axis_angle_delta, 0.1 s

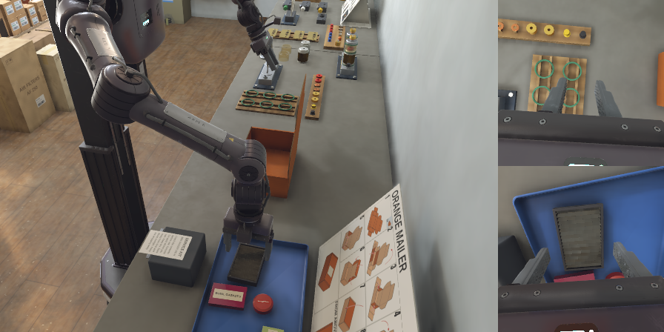R 517 -414 64, 0 0 -100, 100 -4 0, 91. L 438 385 210, 50 0 -86, 1 -100 0, 40. Base. Camera 656 -1054 851, -17 77 -62, 98 22 1

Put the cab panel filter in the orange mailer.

right position: 0.0 0.0 -0.2; rotation: -0.79 -0.61 -0.01 0.5
left position: 0.0 0.1 -0.1; rotation: 0.71 0.28 0.64 0.2
base: 0.0 0.0 0.0
